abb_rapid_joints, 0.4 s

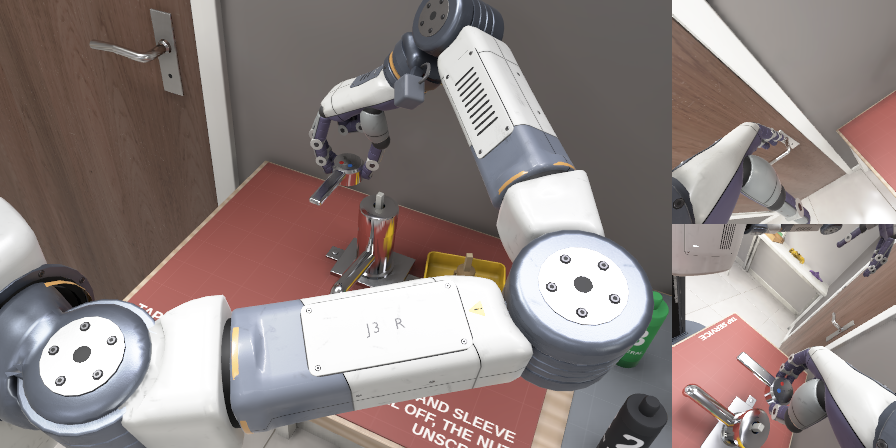R joints 103 59 -86 97 129 -82 -54, 483 -220 1030, 0 1 -100, -9 100 1, 32, tips 15 23 124, 25 70 125, 6 69 125, -11 42 56, -22 42 51. L joints 129 41 -78 107 95 -102 67, 452 142 1217, 0 0 -100, -100 0 0, 96, tips 15 12 123, 21 -106 124, 4 -106 125, -13 -107 122, -28 -104 102. Torso joints 597. Camera -84 -478 1487, 67 32 -67, 45 -89 3
T_ROB_R: MoveAbsJ [102.9,59.0,-85.7,97.3,129.2,-82.2,-53.7], vmax, fine, tool0;
T_ROB_R: g_MoveTo 31.6;
T_ROB_R: Set_thumb [15.5,23.1,124.1];
T_ROB_R: Set_index [24.7,70.0,125.2];
T_ROB_R: Set_middle [6.1,69.4,125.1];
T_ROB_R: Set_ring [-10.5,42.3,56.0];
T_ROB_R: Set_little [-22.2,42.3,50.8];
T_ROB_L: MoveAbsJ [128.9,41.4,-77.8,107.2,95.5,-102.4,66.6], vmax, fine, tool0;
T_ROB_L: g_MoveTo 96.0;
T_ROB_L: Set_thumb [15.1,12.0,123.1];
T_ROB_L: Set_index [21.1,-105.7,124.2];
T_ROB_L: Set_middle [4.0,-106.2,125.3];
T_ROB_L: Set_ring [-12.5,-106.9,121.6];
T_ROB_L: Set_little [-28.1,-104.4,102.2];
Set_torso [597.5];

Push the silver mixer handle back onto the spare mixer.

T_ROB_R: MoveAbsJ [101.8,60.4,-85.8,91.7,130.1,-88.2,-62.9], vmax, fine, tool0;
T_ROB_R: g_MoveTo 17.0;
T_ROB_R: Set_thumb [18.4,56.0,112.2];
T_ROB_R: Set_index [22.0,52.1,120.2];
T_ROB_R: Set_middle [5.6,52.5,118.9];
T_ROB_R: Set_ring [-10.7,42.5,55.9];
T_ROB_R: Set_little [-21.7,42.3,50.7];
T_ROB_L: MoveAbsJ [129.0,41.4,-77.8,107.2,95.5,-102.5,66.5], vmax, fine, tool0;
